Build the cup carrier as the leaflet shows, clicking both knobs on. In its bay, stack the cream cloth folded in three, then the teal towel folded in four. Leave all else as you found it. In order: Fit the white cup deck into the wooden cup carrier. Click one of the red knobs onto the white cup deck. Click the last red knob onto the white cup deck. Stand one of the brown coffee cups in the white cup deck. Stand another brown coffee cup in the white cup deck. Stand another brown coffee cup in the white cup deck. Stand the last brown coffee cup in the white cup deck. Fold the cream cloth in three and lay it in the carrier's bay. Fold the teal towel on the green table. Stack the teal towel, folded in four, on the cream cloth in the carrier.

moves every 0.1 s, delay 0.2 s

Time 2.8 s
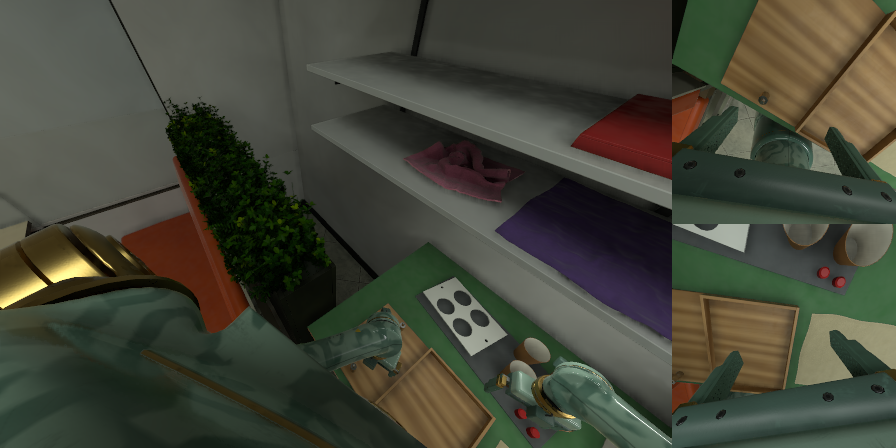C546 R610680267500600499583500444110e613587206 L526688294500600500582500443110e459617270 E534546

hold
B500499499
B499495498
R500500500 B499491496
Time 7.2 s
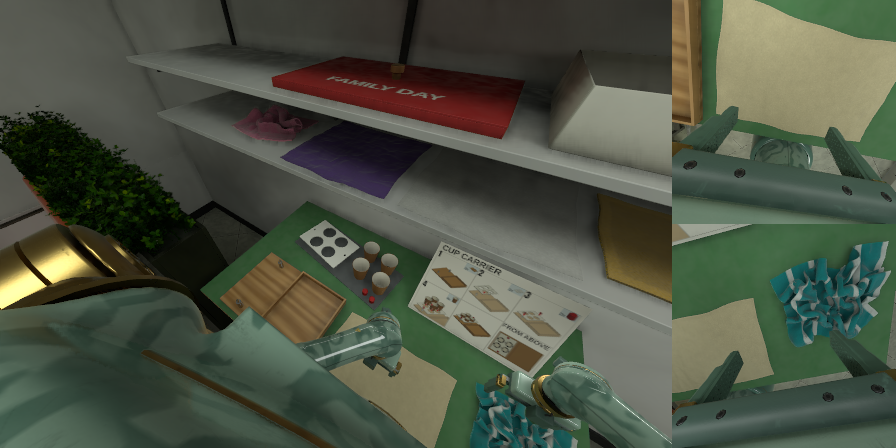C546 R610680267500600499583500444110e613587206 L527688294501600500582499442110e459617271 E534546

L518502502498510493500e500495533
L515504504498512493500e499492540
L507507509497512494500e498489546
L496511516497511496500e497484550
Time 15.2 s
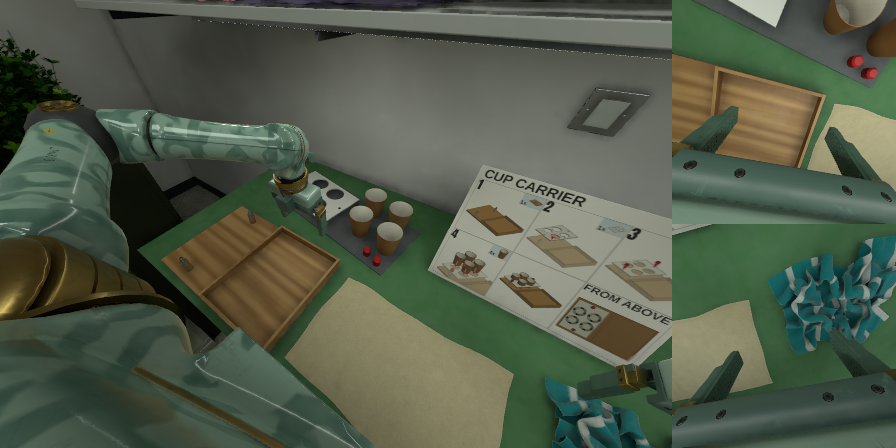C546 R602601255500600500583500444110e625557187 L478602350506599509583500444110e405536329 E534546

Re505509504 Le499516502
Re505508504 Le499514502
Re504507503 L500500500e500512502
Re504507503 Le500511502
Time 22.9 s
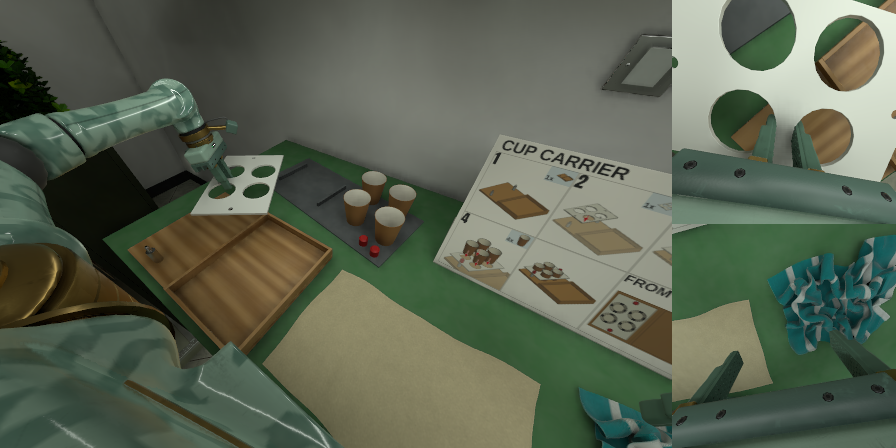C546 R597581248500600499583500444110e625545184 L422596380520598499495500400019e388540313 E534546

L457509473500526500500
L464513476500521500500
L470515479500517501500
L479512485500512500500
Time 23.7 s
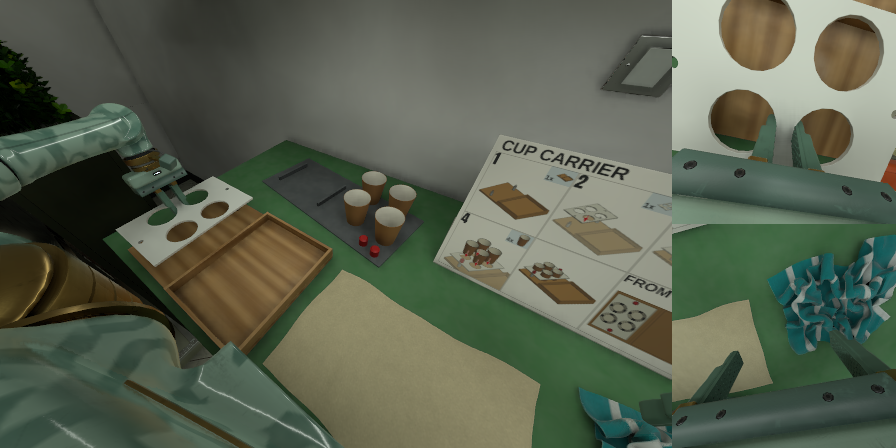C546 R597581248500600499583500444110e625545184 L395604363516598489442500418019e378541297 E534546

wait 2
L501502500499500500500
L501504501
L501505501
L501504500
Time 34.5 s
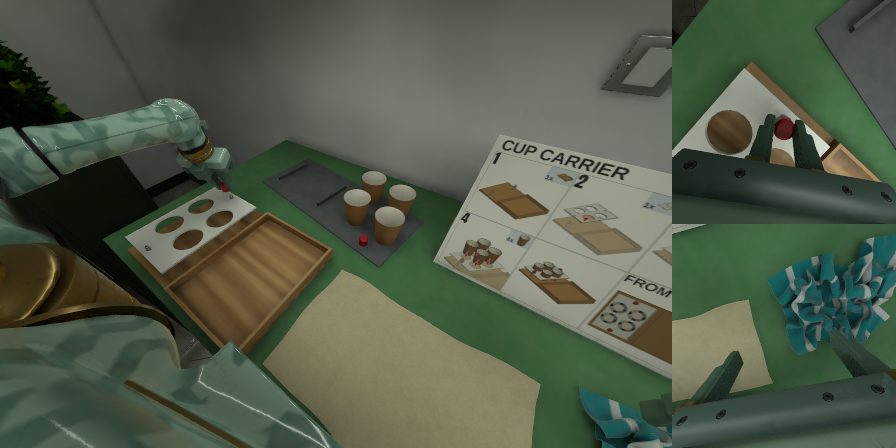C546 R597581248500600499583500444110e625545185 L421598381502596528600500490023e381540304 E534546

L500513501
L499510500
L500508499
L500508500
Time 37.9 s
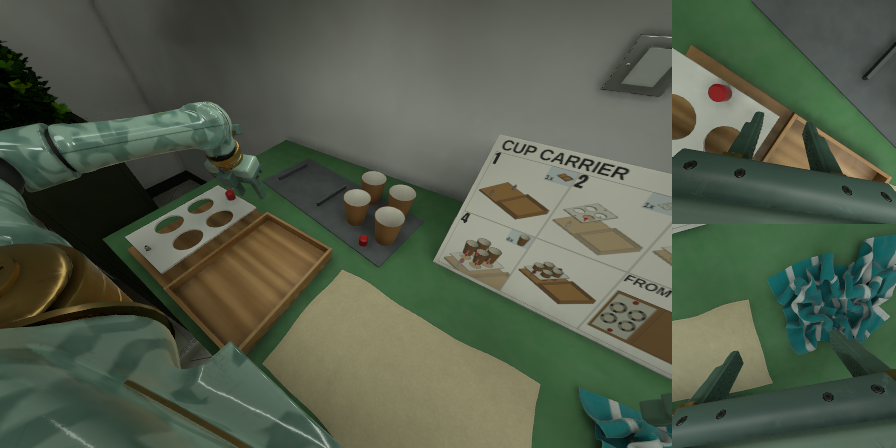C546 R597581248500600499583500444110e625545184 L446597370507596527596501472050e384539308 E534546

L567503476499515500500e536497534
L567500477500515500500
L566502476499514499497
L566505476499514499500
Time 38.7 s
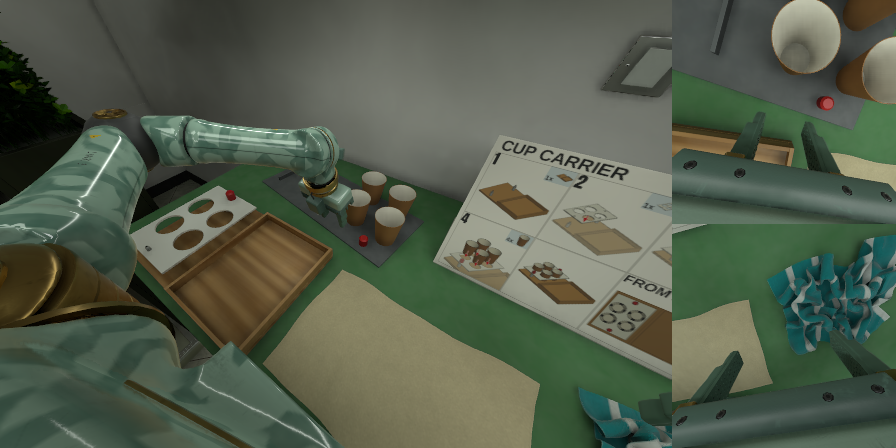C546 R597581248500600499583500444110e625545184 L501602351517596522577501436047e417541334 E534546

L520505493
L508502497500502499500
hold
hold
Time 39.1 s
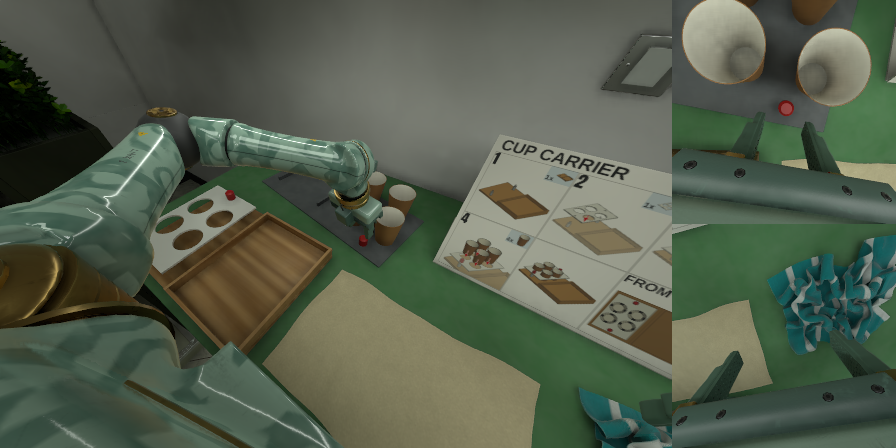C546 R597581248500600499583500444110e625545184 L515605346519596520570501429047e432542339 E534546

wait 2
L501504501
L502510502
L504518503
L505522504
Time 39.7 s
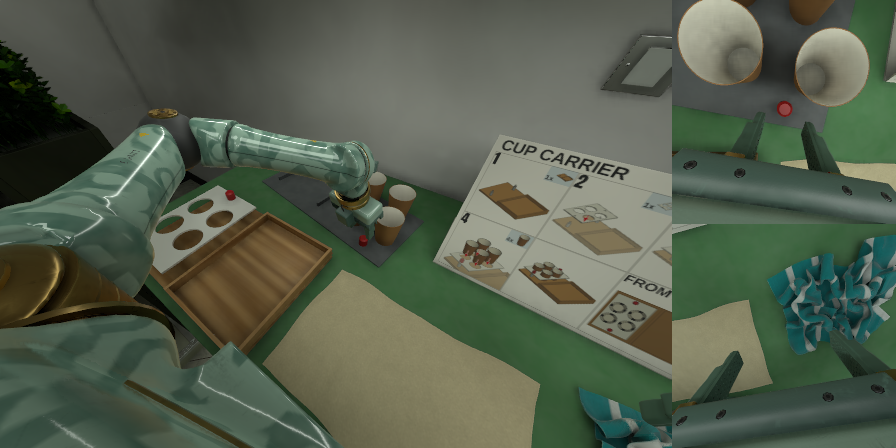C546 R597581248500600499583500444110e625545184 L515605346520596520570500428047e432543339 E534546

L505524504
L504521504
L503515503
L502510502
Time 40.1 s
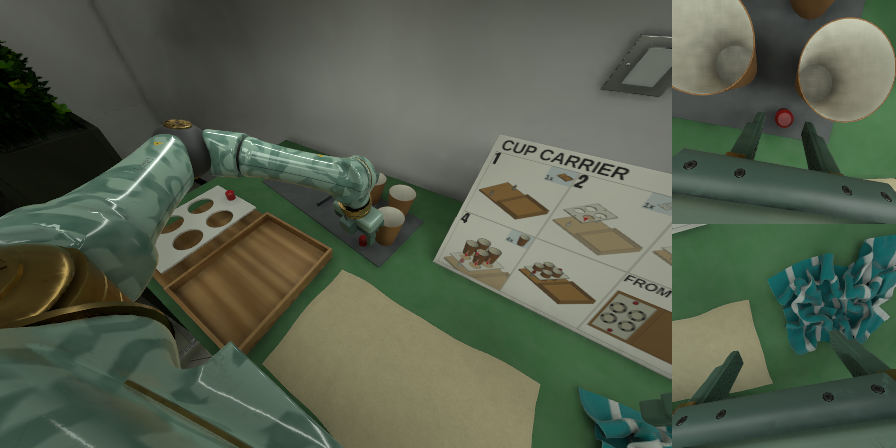C546 R597581248500600499583500444110e625545184 L517614348520596519570500428047e435547339 E534546

hold
hold
hold
L500499499500500500460
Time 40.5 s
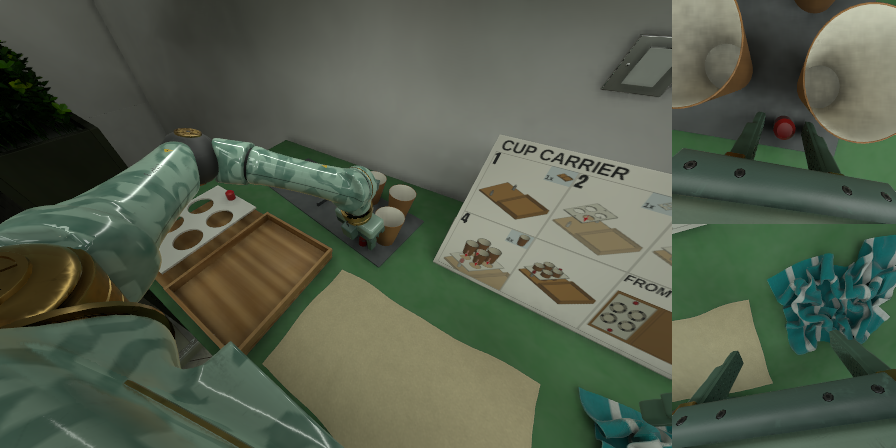C546 R597581248500600499583500444110e625545184 L518619349520596520570500428047e436550339 E534546

L500500500500500500460
L500500500500500500460
L499500500500500500490
L499500499500500500490
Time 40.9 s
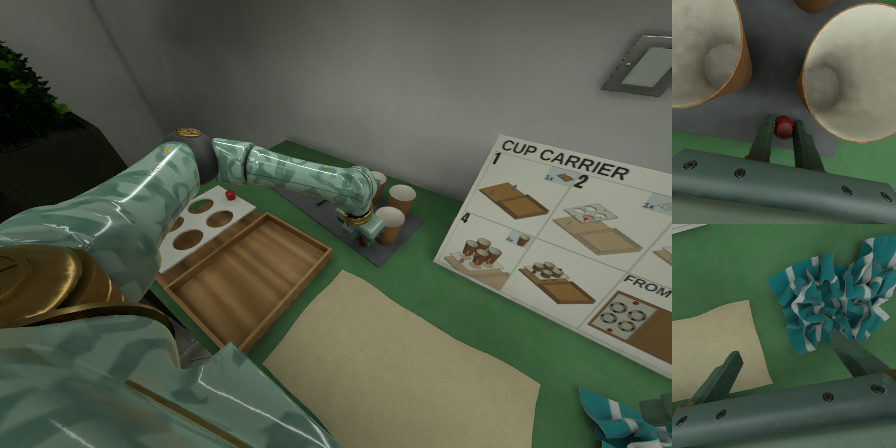C546 R597581248500600499583500444110e625545184 L518619349520596520570500428024e436550339 E534546

L499500499500500500490
hold
L500500500
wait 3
L499494499
L496486497
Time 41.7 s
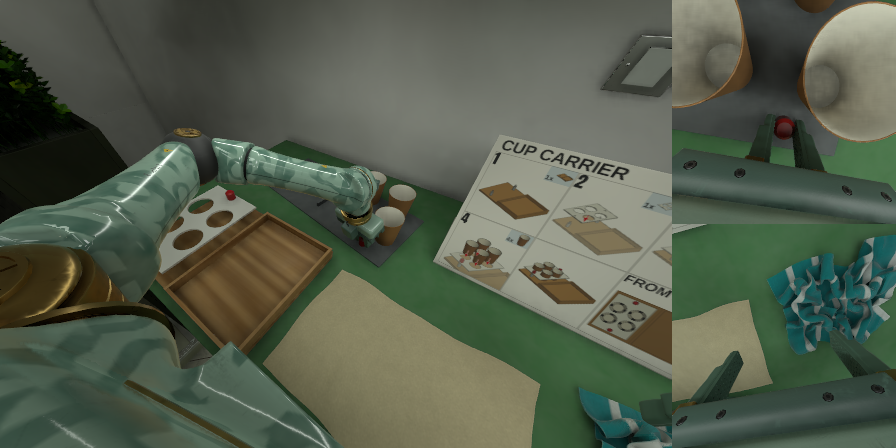C546 R597581248500600499583500444110e625545184 L518619349520596520570500428023e436550339 E534546

L487474495
L476466494500501500500
L463462493500503501500
L452463493500503501500
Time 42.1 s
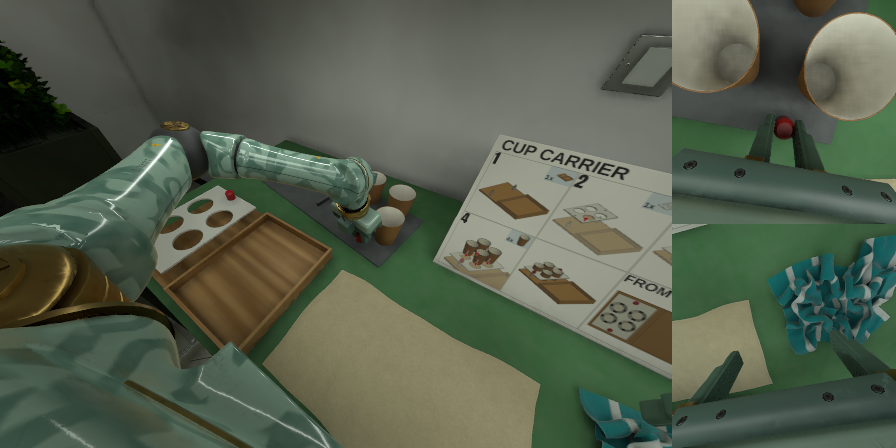C546 R597581248500600499583500444110e625545184 L514612347520596520570500428023e433547339 E534546

L444468493499503500500
L440476493499504500500
L436485493500505501500
L433494493500505501500
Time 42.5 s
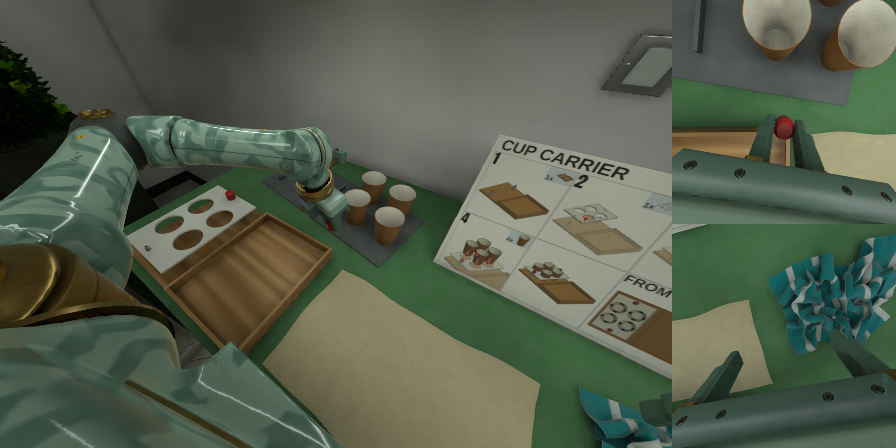C546 R597581248500600499583500444110e625545184 L495598345521596519566500425023e414540333 E534546

L432498493500504501500
L431500493500504501500
L431500493500504501500e455502434
L431499492500505501500e463505431
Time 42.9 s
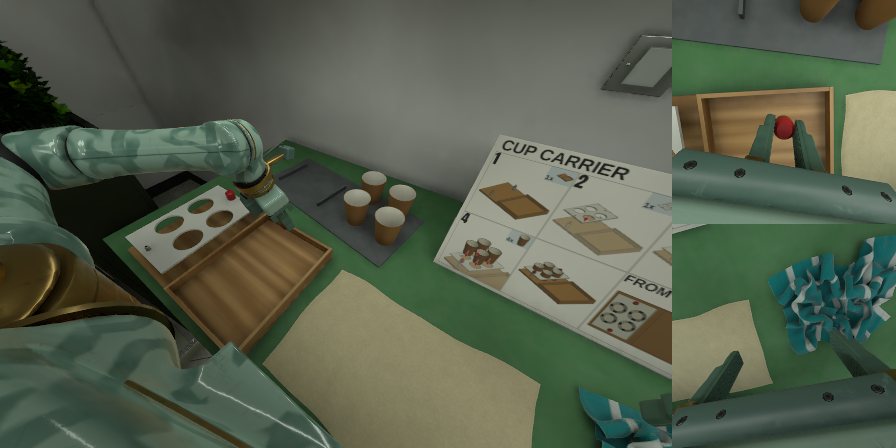C546 R597581248500600499583500444110e625545184 L467595342522596518561500421023e389540314 E534546

L432500492499505500500e473506433
L431500492500504500500e481507434
L431500493500504501500e487507439
L431499493500504501500e493508446
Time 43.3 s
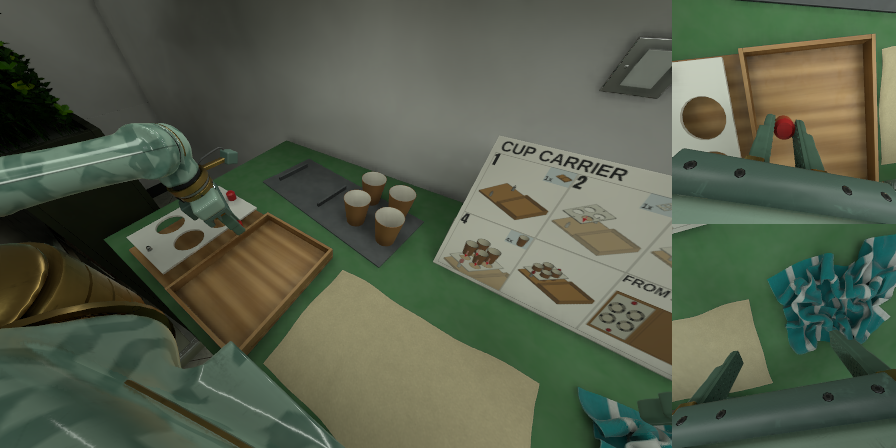C546 R597581248500600499583500444110e625545185 L440595339523596516556500417023e373541286 E534546

L430501493500505501500e498507457
L431503492500505501500e500508462
L434504493500504501500e501505471
L439504493500504501500e502507482
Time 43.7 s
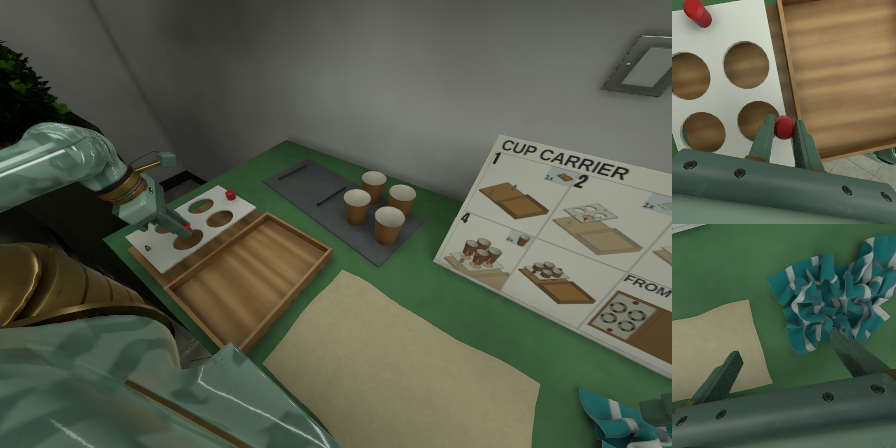C546 R597581248500600500583500444110e625545185 L411595336524596514550500414023e370545263 E534546

L453504495
L469503497500502501500
L484501498
hold
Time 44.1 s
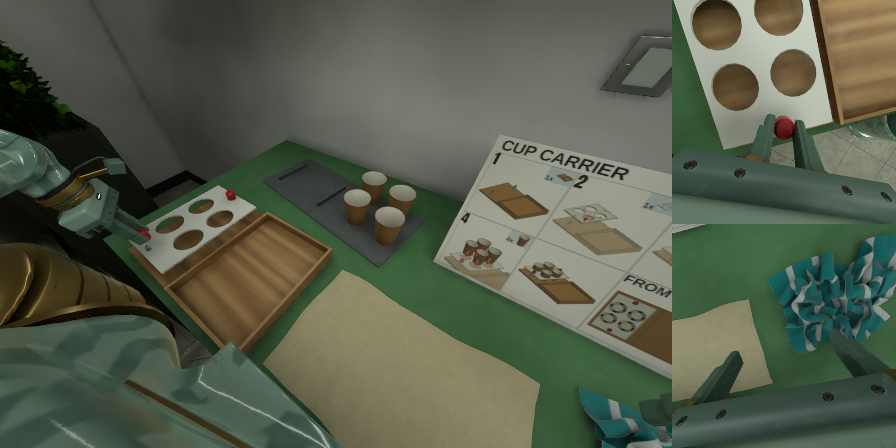C546 R597581248500600499583500444110e625545184 L390597334525596513546500411023e370548254 E534546

hold
hold
L500505500
L501510501500500499500
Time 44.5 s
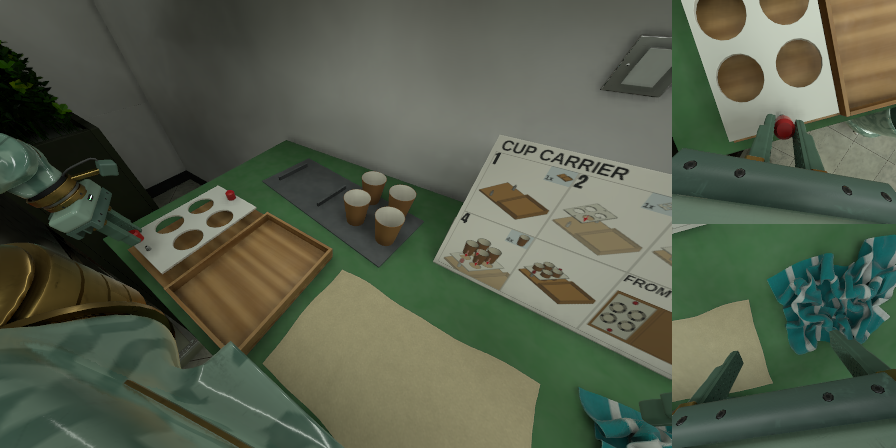C546 R597581248500600499583500444110e625545184 L387597333524596513546500411023e370547254 E534546

L501513501
L501514501
L500513500
L500511500
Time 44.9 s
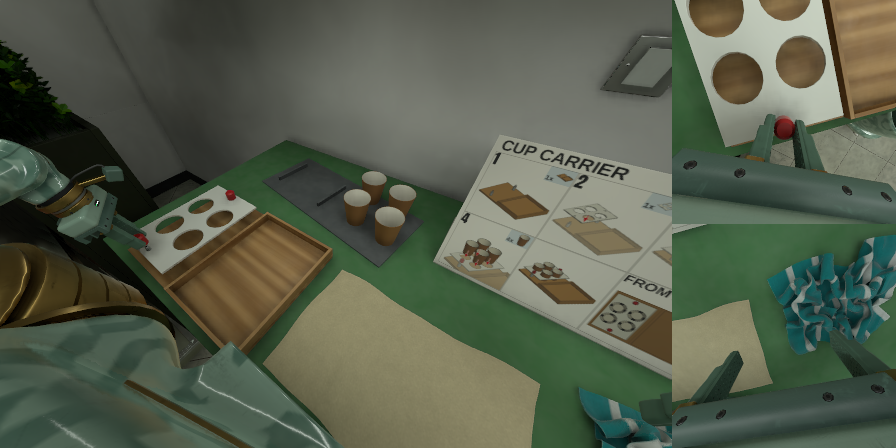C546 R597581248500600499583500444110e625545184 L388601334525596513545500411023e370549254 E534546

L499509499e502510499
L499508500e501508499
L499508500
L499509500
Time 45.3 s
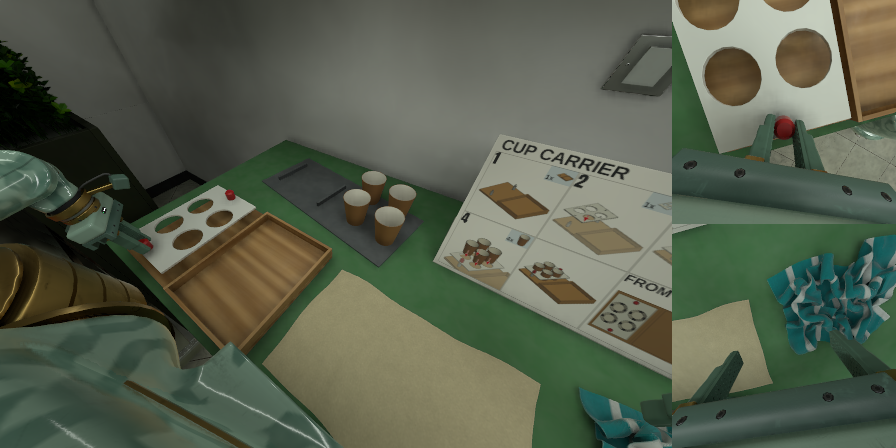C546 R597580248500600499583500444110e625545184 L387605334525596513546500411023e371551254 E534546

L499512500
L499512500
L499513500
hold
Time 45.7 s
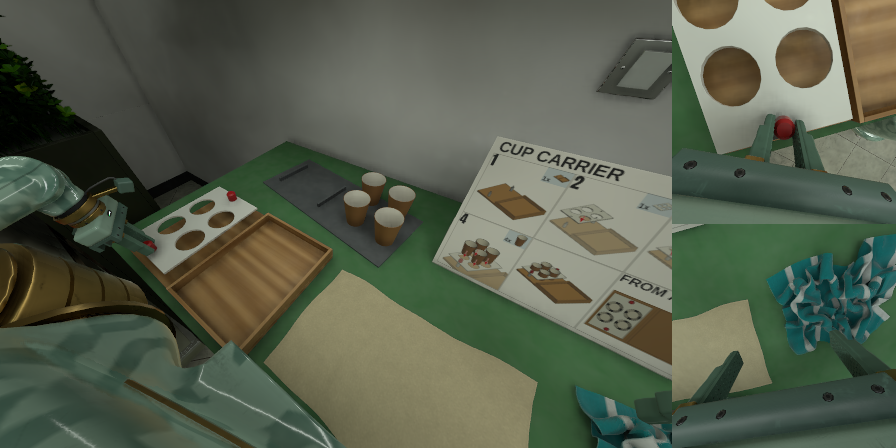C546 R597582248499600500583500444110e625546185 L388607335525596514546501411023e371554255 E534546

hold
L499509500
L499505500
L499502500
L499499500
L499498500
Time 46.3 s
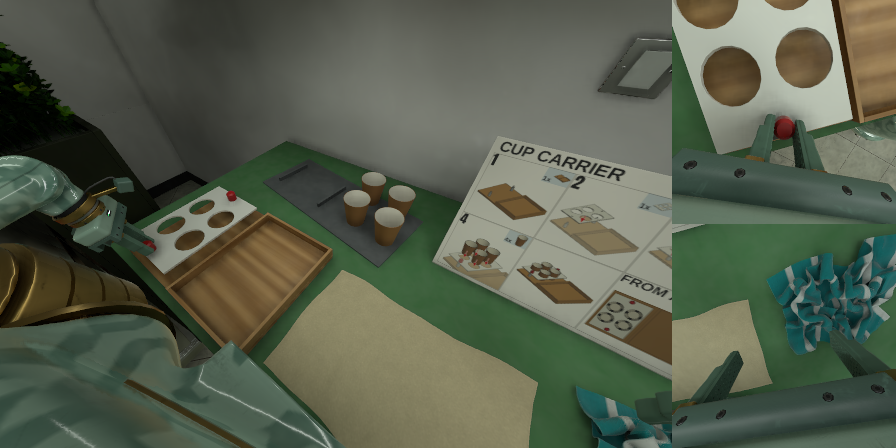C546 R597582248500600500583500444110e625546185 L388607334525596513546500411023e371553255 E534546

hold
hold
L500500500
hold
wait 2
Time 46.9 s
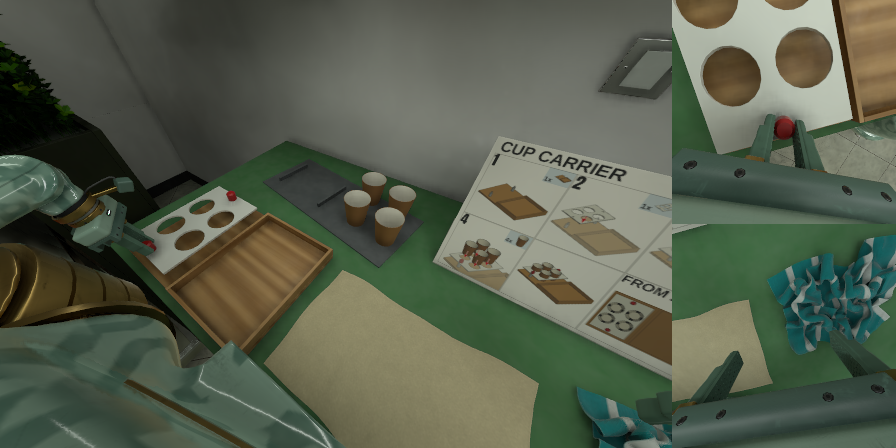C546 R597582248500600499583500444110e625546185 L388607334525596513546500411023e371553255 E534546

L499499499500500500510
L499498500500500500506
L499498500
hold
L499499499500500500515
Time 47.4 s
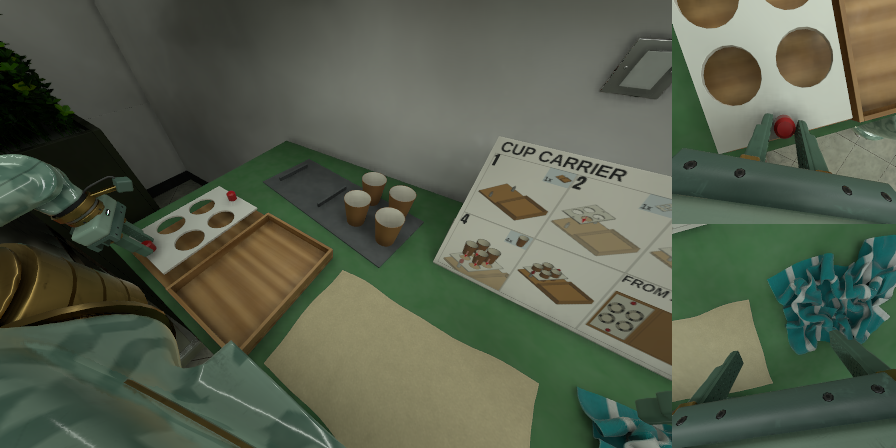C546 R597582248500600499583500444110e625546185 L388607334525596513546500411029e371553254 E534546

L499497499
L498491499500500500506
L497482498
L501475498e499490498
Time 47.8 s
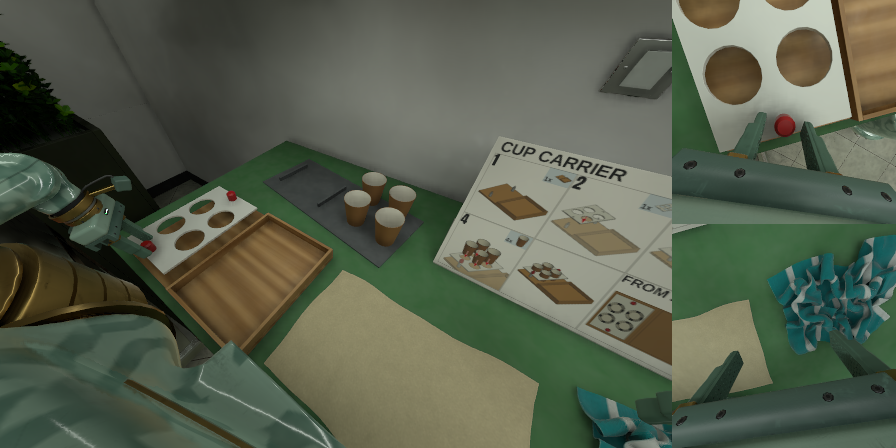C546 R597582248500600499583500444110e625546185 L388606334525596513546500411051e371552254 E534546

L512473502500501501500
L528476508500502501500
L547483514499503501500
L559491517499503501500e498489535
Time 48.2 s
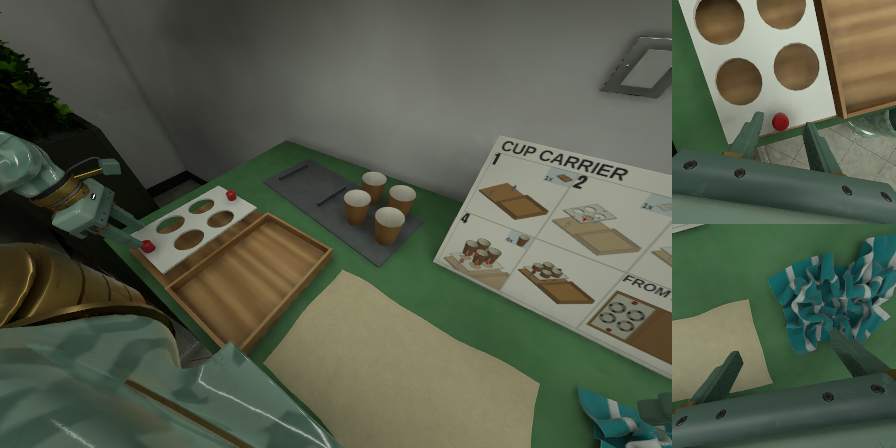C546 R597581248500600499583500444110e625546185 L390595334524596513545501411050e370547254 E534546

L565496519499504501500e501493545
L566498520500504502500e504494551
L566499520499504502500e509494557
L566499520499504501500e515494561
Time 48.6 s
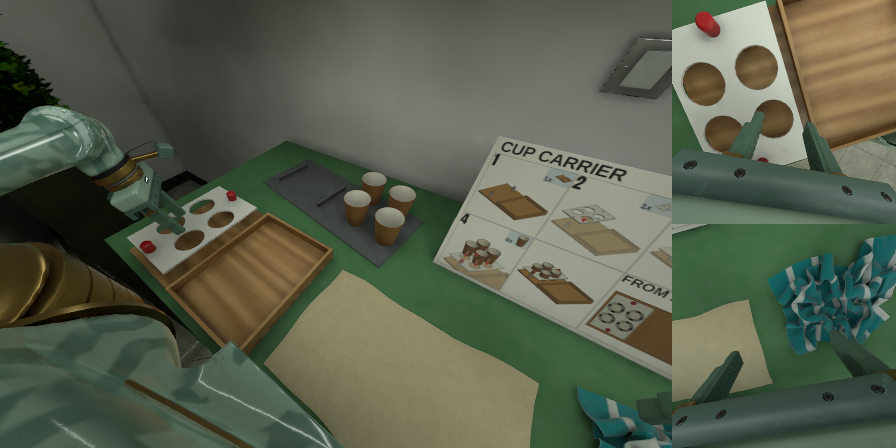C546 R597582248500600499583500444110e625546185 L415592341523597510540500408050e370542268 E534546

L567500520499503501500e521495562
L566500520500503501500e528497563
L566500520500504501500
L566499520500504501503
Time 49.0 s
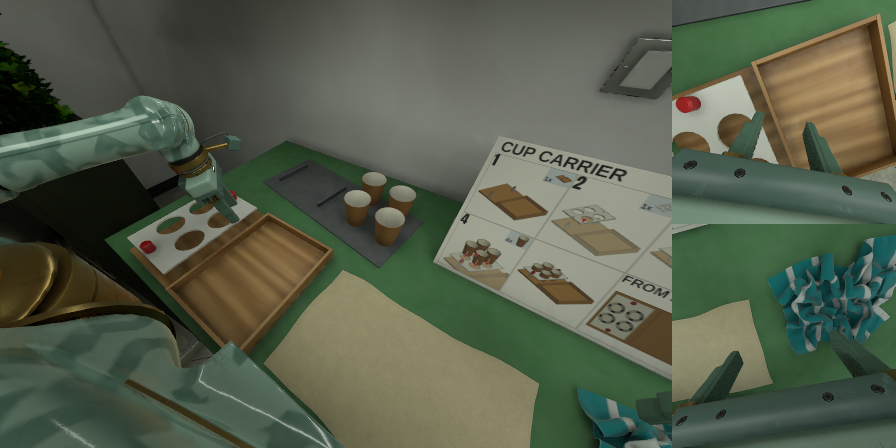C546 R597582248500600499583500444110e625546185 L442592350520598508536500407050e376539293 E534546

L565500520500504501500
L563500520500503501519
L560499519500503501500
L558499518500503501519e552496535
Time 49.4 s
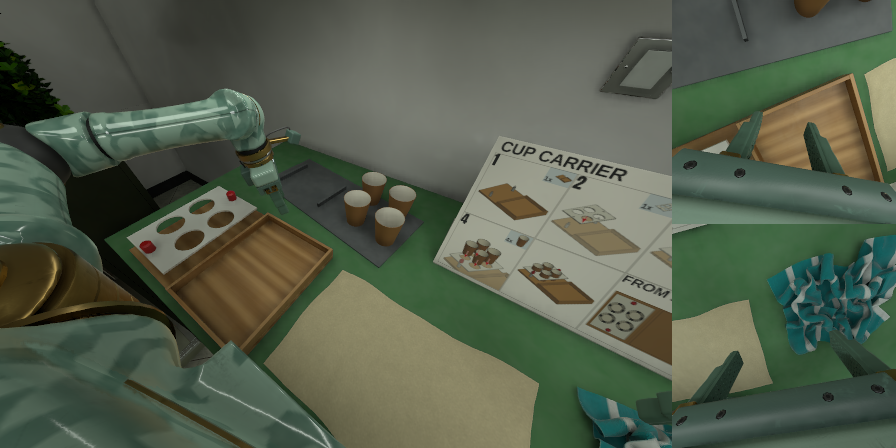C546 R597582248500600499583500444110e625546185 L469593358518598506530500405068e392539318 E534546

L556500518500503501500
L556500518500503502500
L556501518500503502503
L552502517501503501500
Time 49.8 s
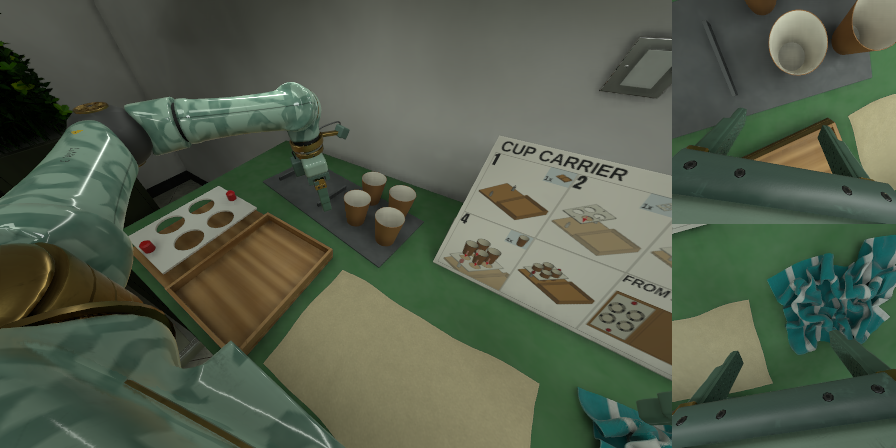C546 R597581248500600499583500444110e625546185 L493593365516599504526499403092e414538333 E534546

L539502513501502500500
L523500508501501500500
L509499505
hold
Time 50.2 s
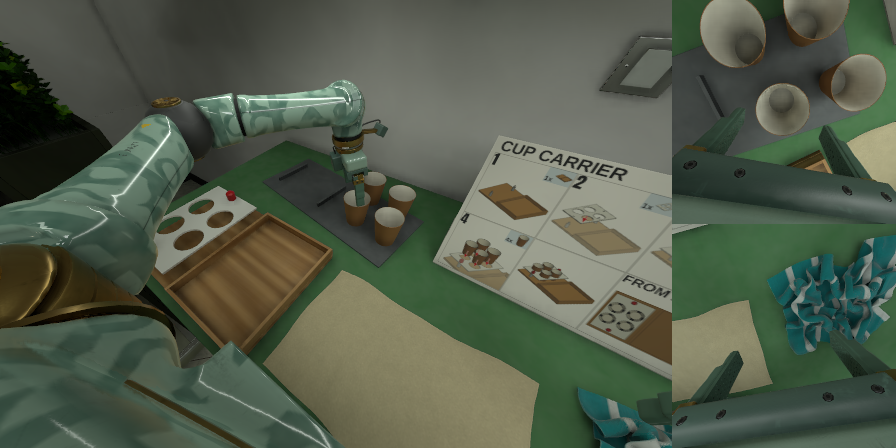C546 R597581248500600499583500444110e625546185 L513594370514599503523500403095e437539340 E534546

hold
hold
L500505500
L500512500
L500520500
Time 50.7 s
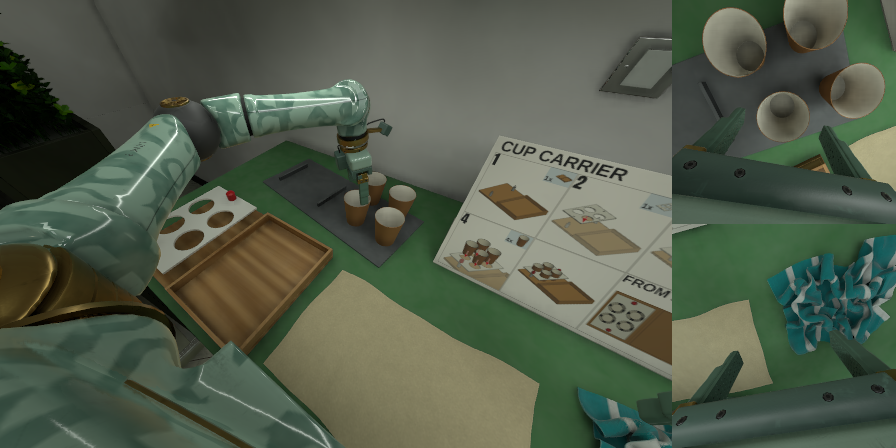C546 R597581248500600499583500444110e625546185 L514594371514599504522500403095e440539340 E534546

L500525500500500500493
L501525500
L500522500500500500488
L500515500
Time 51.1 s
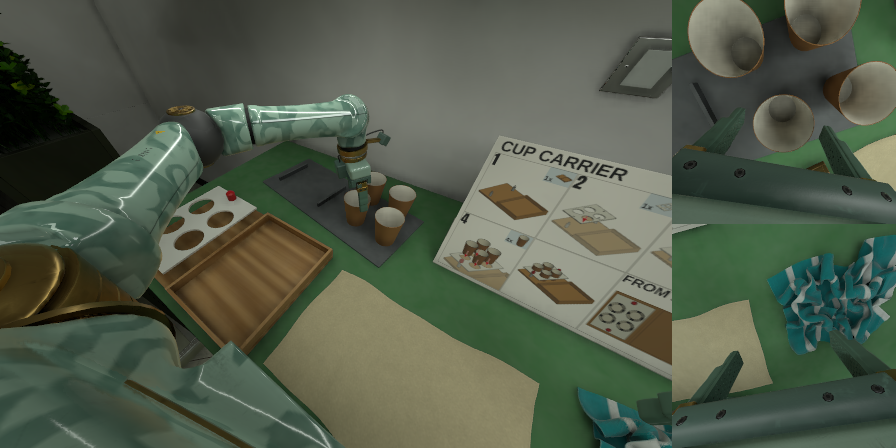C546 R597581248500600499583500444110e625546185 L514601372514599503522500403095e440543340 E534546

L500508499
L500503499
L499501500
hold
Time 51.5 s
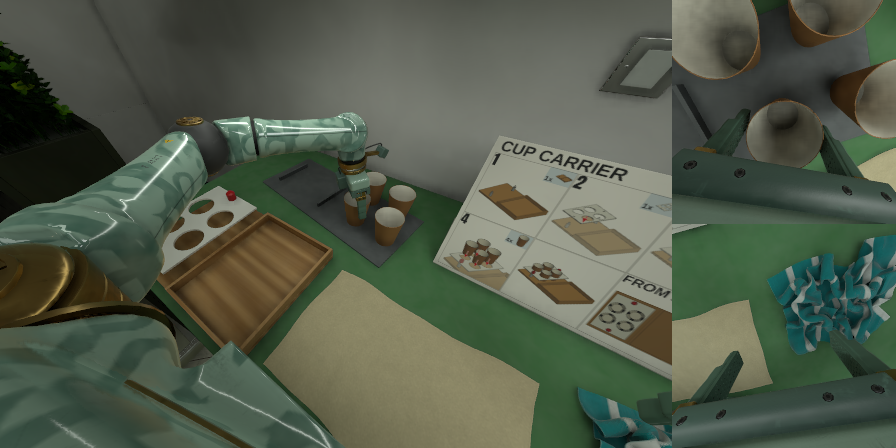C546 R597581248500600499583500444110e625546184 L515608372514599503522500403083e441546340 E534546

hold
hold
hold
L500499499500500500497
L500499499500500500496
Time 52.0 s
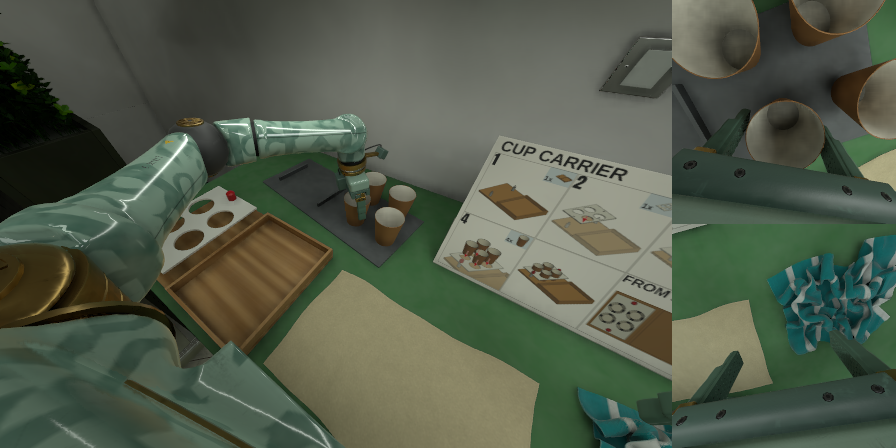C546 R597581248500600499583500444110e625546185 L514609372514599503522500403083e441546340 E534546

hold
L500499500500500500497
hold
L500500500500500500497
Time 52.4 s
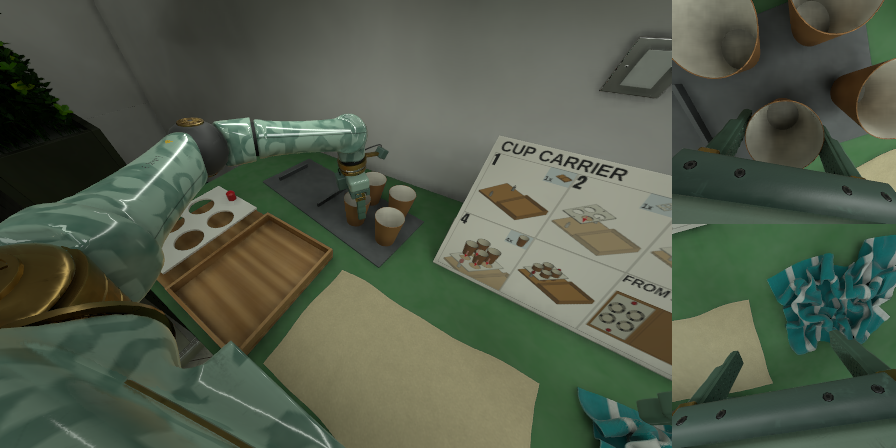C546 R597581248500600499583500444110e625546185 L514609371514599503522500403075e441546340 E534546

hold
hold
L499500499500500500497
hold
hold
